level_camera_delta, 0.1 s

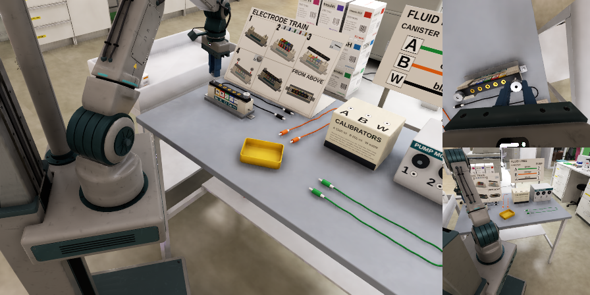R -5 528 1102, 0 100 0, -56 0 83, 24. Base. Camera 637, 2 62 78, 100 -4 0

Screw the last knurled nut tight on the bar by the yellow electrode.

R500505499500500500490 B500500500
